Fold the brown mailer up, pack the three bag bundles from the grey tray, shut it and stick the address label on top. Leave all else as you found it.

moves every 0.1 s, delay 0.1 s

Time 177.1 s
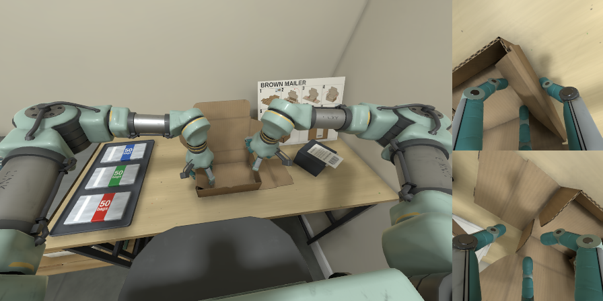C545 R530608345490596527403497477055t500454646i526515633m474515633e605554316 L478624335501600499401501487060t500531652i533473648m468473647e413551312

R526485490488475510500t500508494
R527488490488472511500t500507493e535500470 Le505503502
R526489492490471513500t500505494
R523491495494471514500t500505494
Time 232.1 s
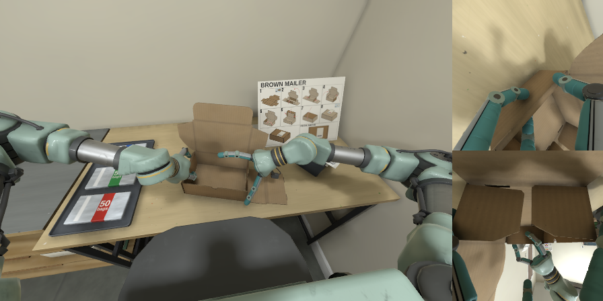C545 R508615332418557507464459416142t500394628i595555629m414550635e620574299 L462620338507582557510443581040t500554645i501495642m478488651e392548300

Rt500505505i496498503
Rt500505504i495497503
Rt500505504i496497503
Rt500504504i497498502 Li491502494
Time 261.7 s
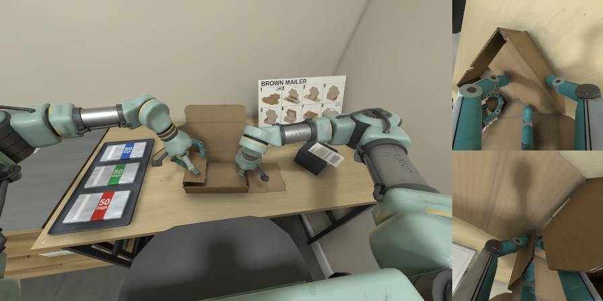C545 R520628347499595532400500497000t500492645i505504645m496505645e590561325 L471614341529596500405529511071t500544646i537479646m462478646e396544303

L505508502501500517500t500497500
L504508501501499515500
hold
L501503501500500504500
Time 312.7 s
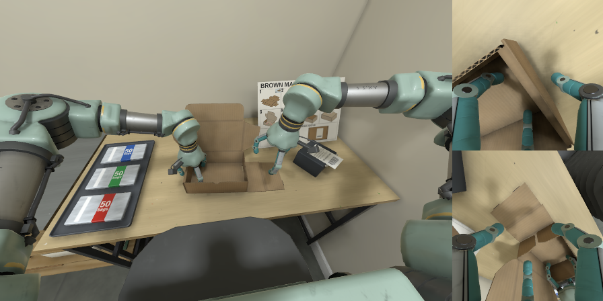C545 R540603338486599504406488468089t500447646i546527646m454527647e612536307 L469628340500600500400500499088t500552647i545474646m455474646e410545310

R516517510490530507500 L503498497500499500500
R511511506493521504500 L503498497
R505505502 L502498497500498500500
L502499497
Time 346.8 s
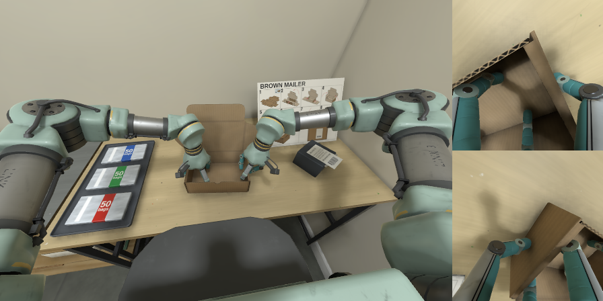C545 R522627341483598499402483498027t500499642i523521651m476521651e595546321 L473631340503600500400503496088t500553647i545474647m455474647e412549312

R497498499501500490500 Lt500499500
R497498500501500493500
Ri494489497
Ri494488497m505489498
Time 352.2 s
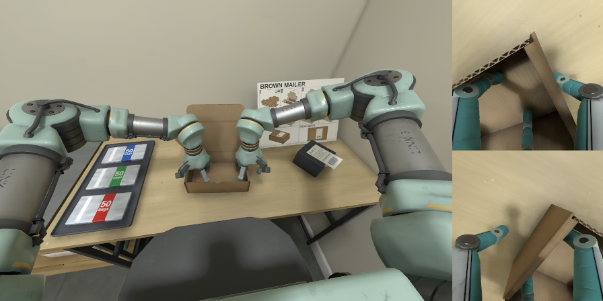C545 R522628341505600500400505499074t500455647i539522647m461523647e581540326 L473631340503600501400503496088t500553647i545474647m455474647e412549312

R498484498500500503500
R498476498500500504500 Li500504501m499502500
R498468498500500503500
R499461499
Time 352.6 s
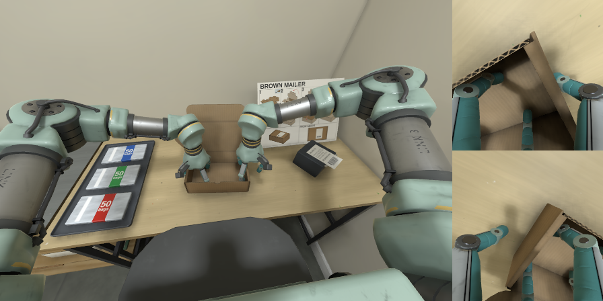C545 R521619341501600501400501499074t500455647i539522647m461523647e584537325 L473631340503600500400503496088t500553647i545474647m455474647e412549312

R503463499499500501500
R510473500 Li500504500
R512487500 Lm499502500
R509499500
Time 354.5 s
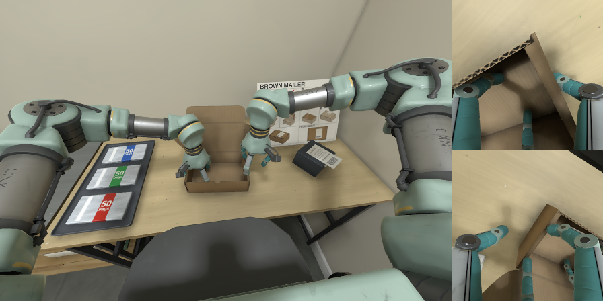C545 R524614342498600500400498498074t500455647i540522646m461522646e589534322 L473631341502600500400502496089t500553647i545474647m454474647e412549313

R501503499t500484500i513513502m482512501 L498510498
R500496500t500477500i525519500m472518499 L499510498
R500488499t500475500i536524496m462523495 Li503504501
R503480495t500478499i532518494m472516494
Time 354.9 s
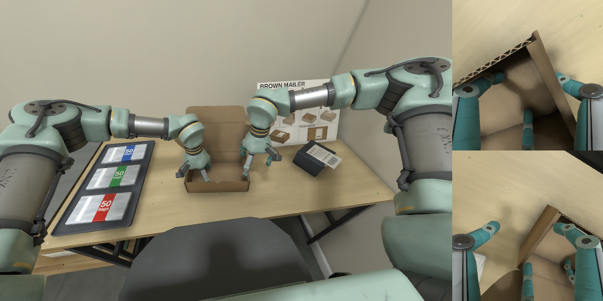C545 R525612341500600500400500499138t500428647i567542646m431542646e589533321 L474631340502600500400502496088t500553647i546475647m455475646e412549312

R509473489t500487500i513505498m491504499e510481489
R517474488501498500500t500494500i500497501
R524478490500494500500t500498500i495495503m503496502 Lt500498499
R530484497500489500500m503497502 Li502502501m498500501
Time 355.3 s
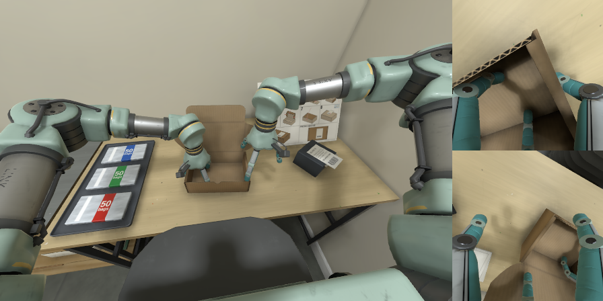C545 R531603337500600500400500495142t500418647i572542646m427542646e595527317 L474631340502600500400502496088t500553646i546475646m455475646e412549312

R535490504500483499500m503498501
R538495509500480499500 Lt500498500
R539496512500478499500m501500500 Li502501501
R539497513499478500500
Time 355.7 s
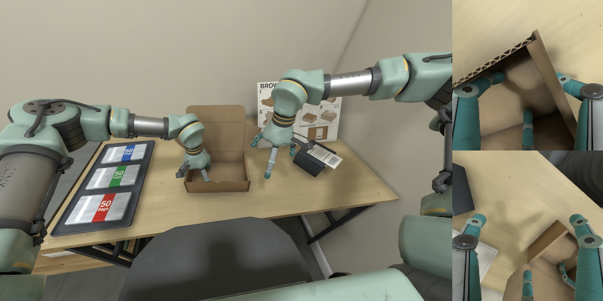C545 R543601340500600500403500474142t500418647i571541647m429541647e604526310 L474631340502600500400502496088t500553646i546475646m455475646e412549312

R539496514500478500500 Lm498499502
R533497519500481499500 Lt500498501
R523497530501485499500
R508498536500491499500 Li502500501
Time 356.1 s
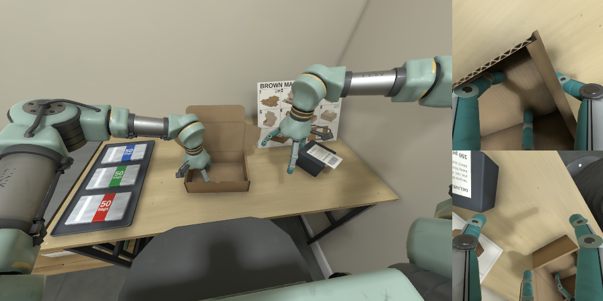C545 R555600347500600500412500452142t500418647i571541647m429541647e610527306 L473631340502600501400502496088t500553647i545475646m455475647e412549312

R493499537e476496518 Lt500497500m497498501
R480499527e472496520 Li502500502
R470499514
R473499499
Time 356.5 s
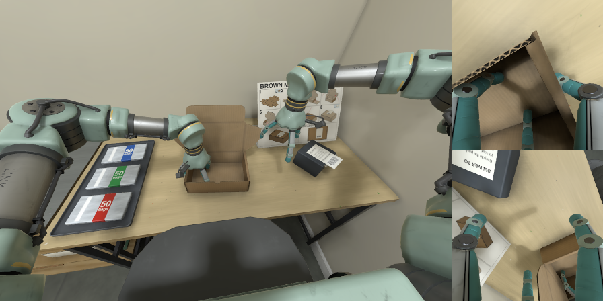C545 R551600357500600499414500449142t500418647i571541647m429541647e602526312 L474631340502600501400502496088t500552647i546474647m455474647e412548312

R485499487501501500500 Lm497498500
R497499478501503500500 Lm496498500
R501499472500505500500
R497499469500506500500 Lt500499499i502500501
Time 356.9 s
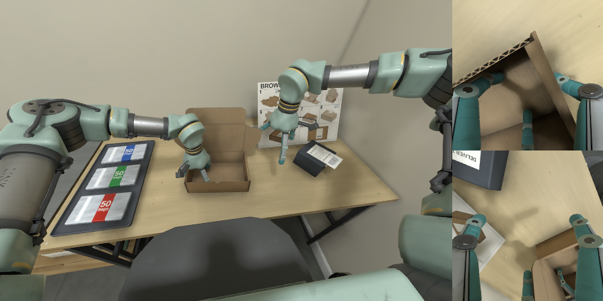C545 R547600351500600500412501452142t500418647i571541647m429541646e603525311 L474631340502600500400502496088t500552647i545474647m455474647e412548312

R491499468500507500500
R485499468500507500500 Li502500501
R480499470500507500500
R475499474500506500500
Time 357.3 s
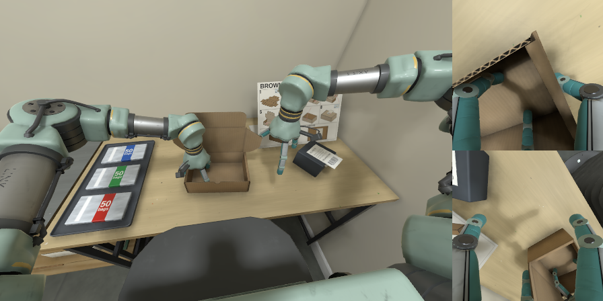C545 R543600340500600500408501460142t500418647i571541647m428538647e604525310 L473631340502600500400502496088t500552646i545474647m455474646e412549312

R470499479500506500500m501504500
R467499485499506500500m501505500
R465499492499506501500m500506499 Li502499501
R466499498500506501500m500507499 Lt500499501
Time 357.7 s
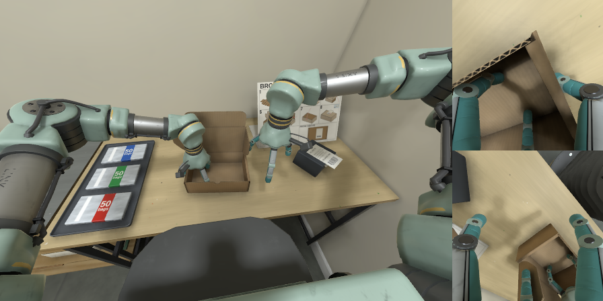C545 R533600335501600500405501468142t500418647i571541647m429537648e597524314 L473631340502600500400502496088t500552646i545474647m455474646e412549312

R467499504500506501500m500508498e470498515
R470499510500506500500 Lm496498501
R473499515500506500500m498506498
R479500517500505500500m496504498
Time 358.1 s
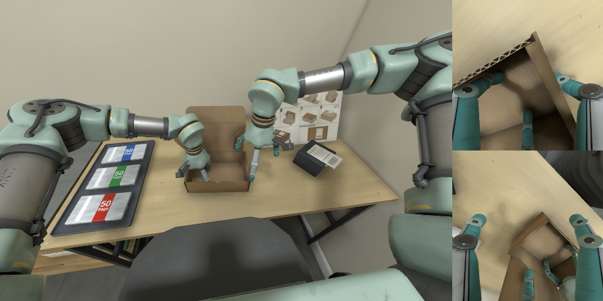C545 R522600338501600500403500476142t500418647i571541647m432543647e588523319 L474631340502600500400502496088t500552647i545474646m455474646e412548312

R484500517500505500500
R490500515500504500500m495502498
R494499512501503500500 Li503499501
R497499508501502500500m495500498 Lt500499499
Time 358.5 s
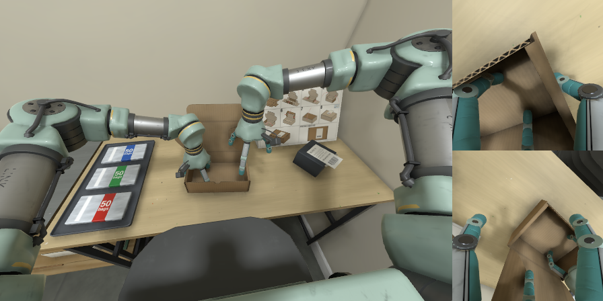C545 R518600343501600500402501481142t500418647i571541647m431544647e582524322 L474631340502600500400502496088t500552647i545474646m455474646e412548312

hold
R502499496500499501500m495499498
R507499486500497501500m494499498
R516499479500494500500 L499505498
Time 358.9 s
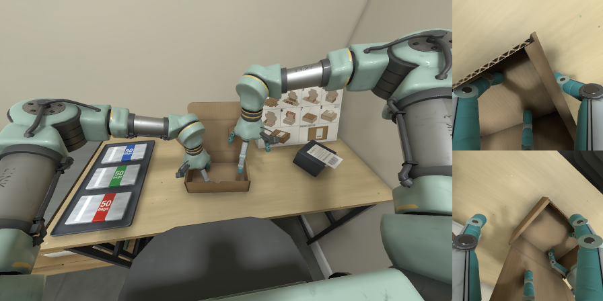C545 R519600341500600500402500479142t500418647i571541647m428543646e584524321 L474631340502600500400502496088t500552646i545473646m455474646e412548312

R526499475500492500500m496499498 L498496498
R536499480500490500500m497498499 L498482498500501502500
R543499488500490500500m498498499 L498466499500502502500t500500501i503501501
R546498491500491500500m500499500 L498452500t500501501i499501500m501501500
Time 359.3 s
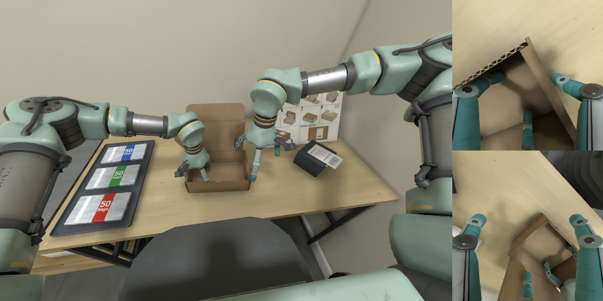C546 R530600335500600500405500469142t500418647i571541647m425541645e595524315 L473626339501600500400501497092t500551646i548473647m451472647e412545310

R545498489500493499500m503500501 L497448499500502501500i498501499m503502499e499463493
R543499485500494499500 L490453496500505500500
R541499484500494499500 L480461492500509500500
R533499486m502500501 L468472486500514500500
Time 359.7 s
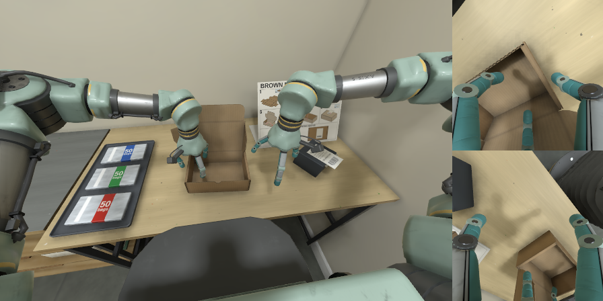C545 R545601331500600500408500461142t500418647i571541647m428541646e609525306 L470610339500600500400500502089t500553647i546474647m454474647e409533307

R519498492 L459480482500518500500
R506499496500499500500 L454485478500520500500
L452487478499521500500
L461489481499517500500
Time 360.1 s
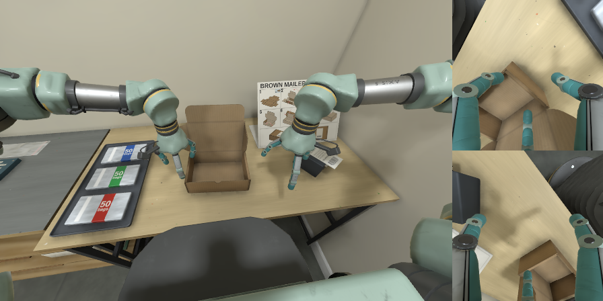C545 R550601329500600500409500459142t500418647i571541647m429541646e614527302 L455604332500600501403500525089t500553647i546474646m455474646e395528298

L477493488
L492497495500504500500
L499499499
hold
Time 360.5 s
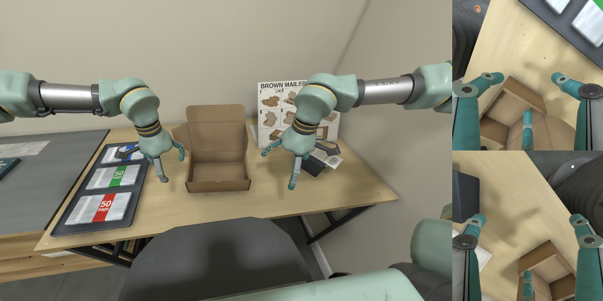C545 R550601329500600500409500459142t500418647i571541647m429541646e614527302 L450602330501600500406501534089t500553647i546474646m455474646e391527294

hold
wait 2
L498499499
hold
R500499499
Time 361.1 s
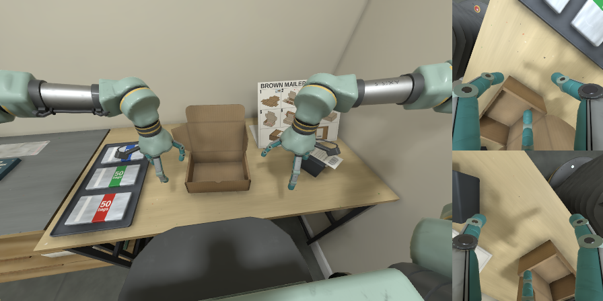C545 R550601329500600500409500459142t500418647i571541647m429541646e614527302 L449603330500600500406500534089t500553647i546474646m455474646e390527294

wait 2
Lt500503500i502498500m497498500
Lt500518499i515491500m484491500
Lt500537493i533480494m466480494
Lt500548484i540477487m461477487
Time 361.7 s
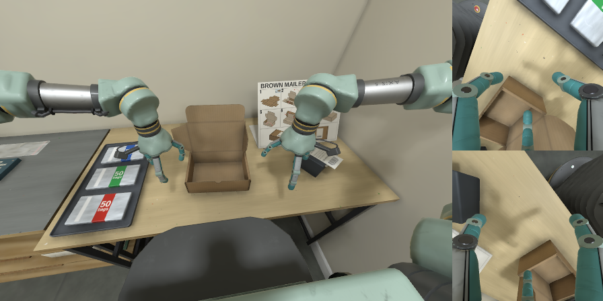C545 R550601329500600500409500459142t500418647i571541647m429541646e614527302 L449603330500600500406500533108t500563647i554469647m446469647e390527294

Lt500538482i536479482m465479482
hold
Lt500509493
hold
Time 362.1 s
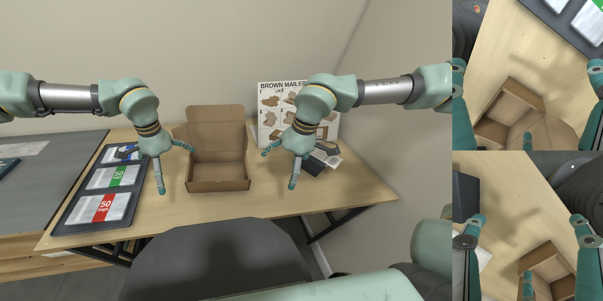C545 R550601329500600500409500459142t500418647i571541647m429541646e614527302 L449603330500600500406500533142t500606631i594446631m406446631e390527294

hold
Lt500500499
Rt500499499i501500499m498501499
Rt500491495i508504496m492505496
Rt500482488i516509489m483510489
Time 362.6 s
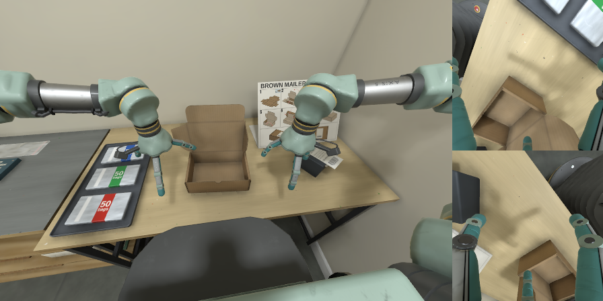C545 R550601329500600500409500459142t500416645i573542646m427542645e614527302 L449603330500600500406500533142t500609627i595445629m405445629e390527294

Rt500476483i521512485m479512485
Rt500481485i518510485m482510485
Rt500490491m489506490
Ri505503495
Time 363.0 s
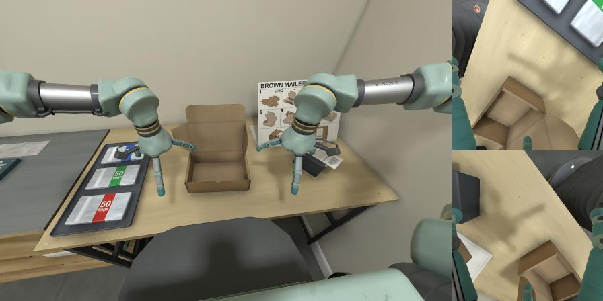C545 R550601329500600500409500459142t500391627i595554629m405555629e614527302 L449603330500600500406500533142t500609627i595445629m405445629e390527294

hold
hold
L490499493500505500500t500491507i492505505m508505505
L480498488500511500500t500488510i489507508m511507508
L466498480500519500500t500488510
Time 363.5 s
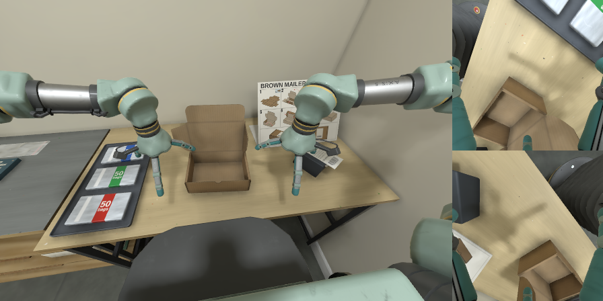C546 R550601329500600500409500459142t500391627i596555628m405555629e614527302 L446603328500600500408500538142t500602633i589449634m411449634e388527292

L457498475500524500500t500489509i491505507m509506507
L451499472500527500500t500489508i491505507m510506508
L449499472500528500500t500498501i495503503m505502503
L450501472500529500500t500491503i484509507m515508507
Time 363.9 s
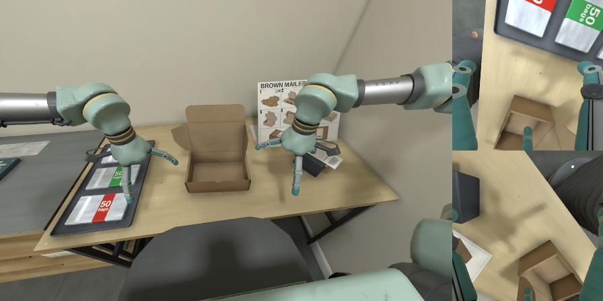C545 R550601329500600500409500459142t500391627i596555628m405555629e614527302 L431602320501600500423500564142t500590642i579454641m421455641e376528279

L451504472500529501500t500497502i495503503m504502503e469506455
L451507472500529501500t500498502i499500502m501501502e472507454
L451509472500528501500t500501501i502498500m498499500e473515453
Re497496502 L451512472500528500500t500499501e474525450
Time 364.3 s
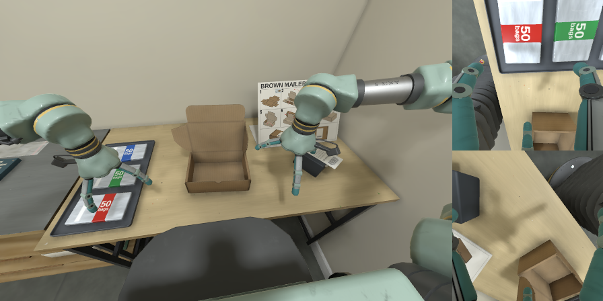C545 R550601329500600500409500459142t500391627i596555628m405555629e614527302 L414605311500600500450500587142t500587644i575456644m425457644e365531262

L451514472500529500500e475533451
L451515472500529500500e479536451
L453514474500527501500e484533454
L468510481500519501500
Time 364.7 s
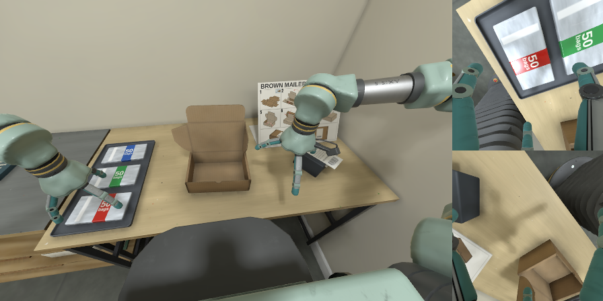C545 R550601329500600500409500459142t500391627i596555628m405555629e614526302 L397610301501600500482500598142t500586645i574457644m426457644e356543243

L484504490
hold
hold
hold
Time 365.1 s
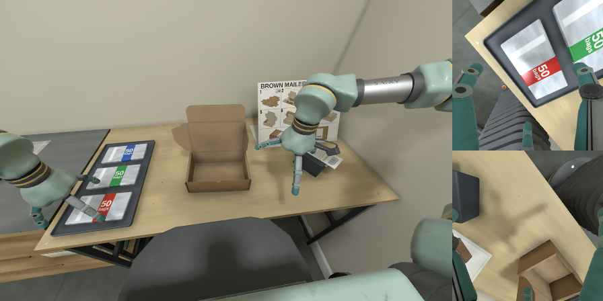C545 R550601330500600500409500459142t500391627i596555628m405555629e614526302 L392612299501600500491500600142t500586645i574457644m426457644e355546239

hold
L501498499
hold
L502497500
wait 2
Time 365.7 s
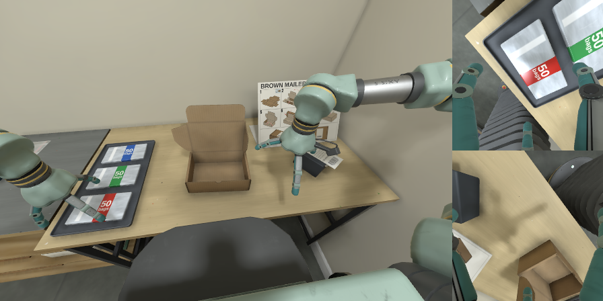C545 R550601329500600500409500459142t500391627i596555628m405555629e614526302 L392611299500600500490500600142t500586645i574457644m426457644e355545239

hold
L500506500
L498514502
L496525504
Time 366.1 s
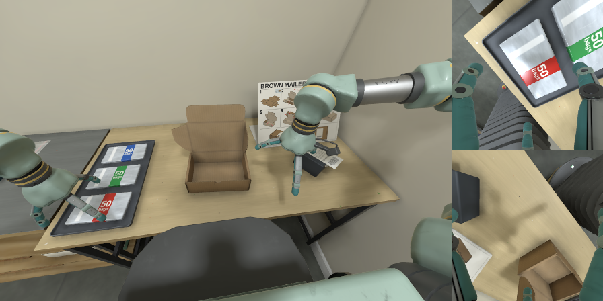C545 R550601330500600500409500459142t500391627i596555628m405555629e614526302 L392614300500600500490500600142t500586645i574457644m426457644e355546240

L495530505
L496532504
L497529502
L499525501
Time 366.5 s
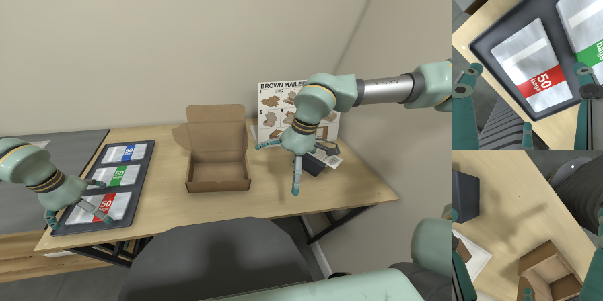C545 R550601329500600500409500459142t500391627i596555628m405555629e614526302 L391624301500600500490500600142t500586645i574457644m426457644e356548242

L500521500
L500513499e500509504
Le500506501
hold
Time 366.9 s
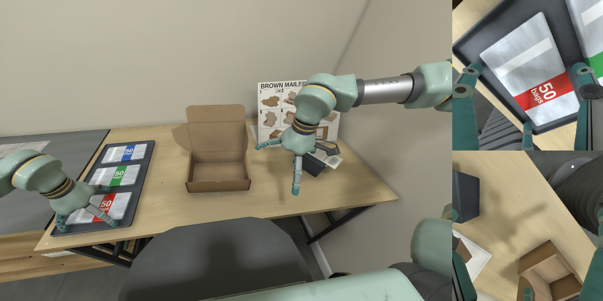C545 R550601329500600500409500459142t500391627i596555628m405555629e614526302 L390630301500600500490500600142t500586645i574457644m426457644e356551243

L501499499
hold
Lt500494502i498502502m503502502
Lt500493502i497502502m504502502
Li497503502m504502502
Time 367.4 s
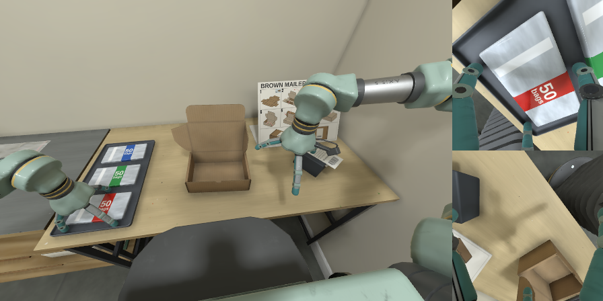C545 R550600329500600500409500459142t500391627i596555628m405555629e614526302 L391630301500600500490500600142t500583646i573457645m427458645e356551243

Li496503501m504502501
Li496502500m505503500
Lt500499500i495503500
Lt500496500i495502500m504502500
Li495503500m504503500
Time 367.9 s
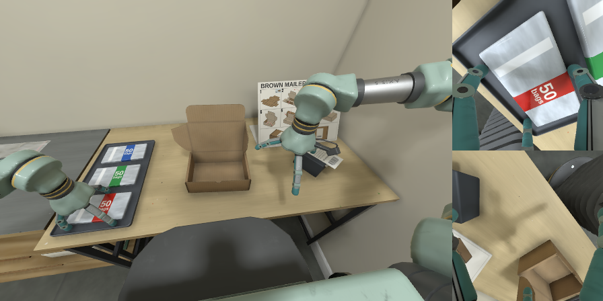C545 R550600329500600500409500459142t500391627i596555628m405555629e614526302 L391630301500600500490500600139t500579647i567462646m434462646e356551243

Lt500496500i495503500m505503500
Lt500501500i496503500
Lt500499501i499501501m501501501
Lt500494502i495504502m505504502
Lt500488503i490507503m510507503
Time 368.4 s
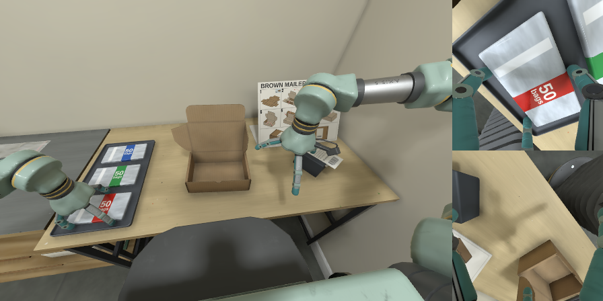C545 R550600329500600500409500459142t500391627i596555628m405555629e614526302 L391630301500600500490500600131t500577647i562464647m438464647e356551243

Lt500487502i487509502m513509502
Lt500487503m510508502
Lt500486502i492509501m507509501
Lt500487503i494510501m505510501
Lt500487502i495510500
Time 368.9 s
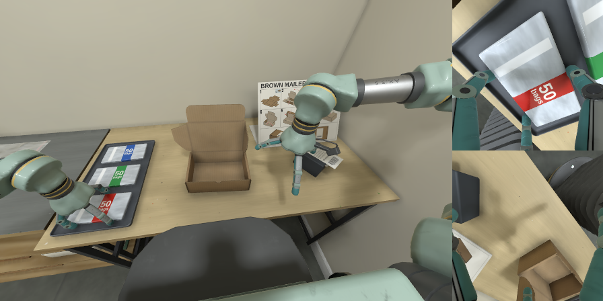C545 R550600329500600500409500459142t500391627i596555628m405555629e614526302 L391630301500600500490500600121t500577646i555465648m445465648e356551243

Li491508501m509508501
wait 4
L500499499i493509501m506509501
hold
hold
L500492499i494510501m505509501
L501484500
L502471500
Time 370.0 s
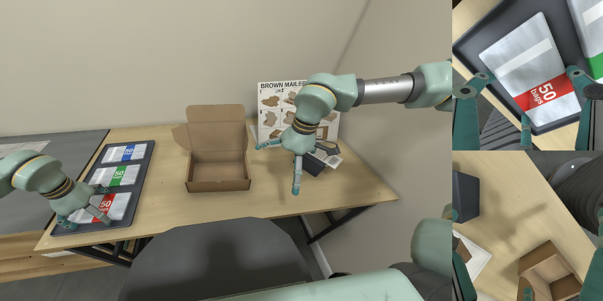C545 R550600329500600500409500459142t500391627i596555628m405555629e614526302 L390629301500600500490500600120t500576646i553465648m447465648e356551243

L505461501
L510451503i495510501m505510501
L518447506
L530453512
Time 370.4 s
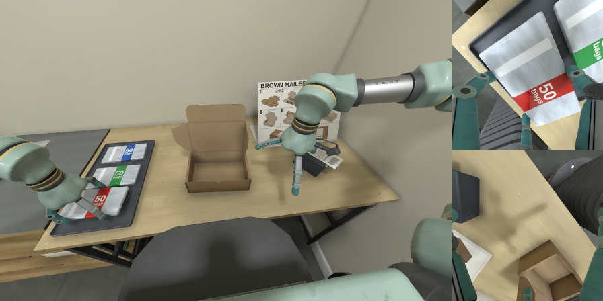C545 R550600329500600500409500459142t500391627i596555628m405555629e614525302 L392616302500600500490500600120t500577646i553465648m447466648e356546243

L541466517e513475540
L551481522499501500500e519476553
L557490525500502500500t500486503i496511501m504510501
L561495527500502500500
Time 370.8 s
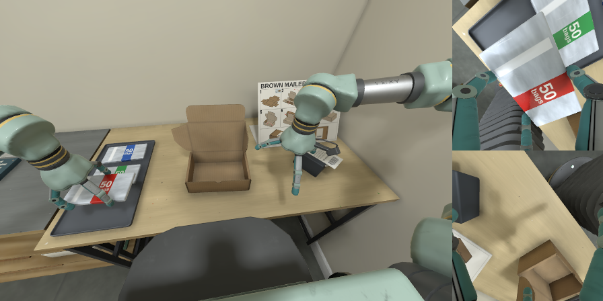C545 R550601330500600500409500459142t500391627i596555628m405555629e614526302 L406605309500600500491500600119t500577646i553466648m447466648e361539259

L563497527
L563497527500502500500
L562497527
L562497527501502499500m503510500
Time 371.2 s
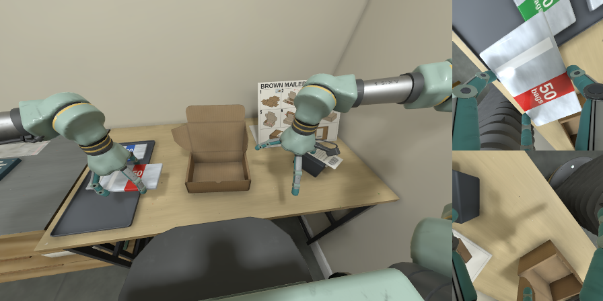C545 R550601329500600500409500459142t500391627i596555628m405555629e614526302 L428605318499600499493501600120t500577646i554466648m447466649e374535280

L562497527501501499500
L563497524501501499500e550497547
L563498520e553496543
L565499515
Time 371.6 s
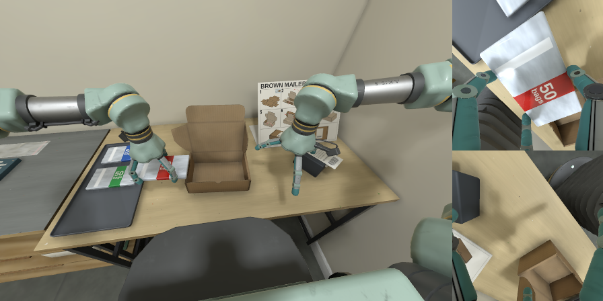C545 R550601329500600500409500459142t500391627i596555628m405555629e613526302 L453604328500600500495500600120t500577646i553466648m447466648e391534297

L566501511
L565502509t500485503i497510500m502510500
L562502508
L553503507
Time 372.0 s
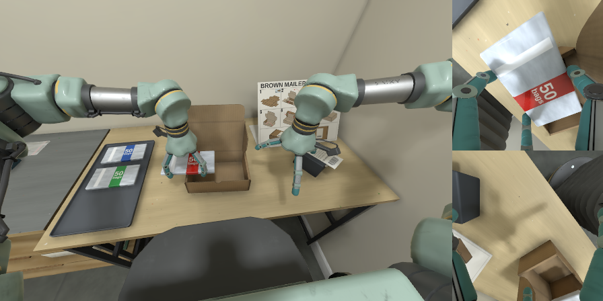C545 R550601329500600500409500459142t500391627i596555628m405555629e613525302 L473605332500600500495500600120t500578646i553466648m446467648e410534308

L543504506
L535505506
L531504506
L521502504
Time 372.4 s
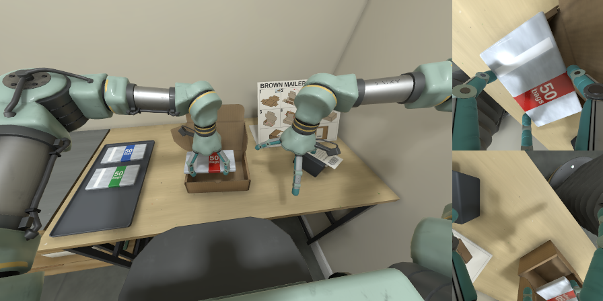C545 R550601329500600500409500459142t500391627i596555628m405555629e613525302 L490607335500600500495500600120t500578646i553466648m446467648e424536313

Li498511501m501510501
L501499500
hold
hold
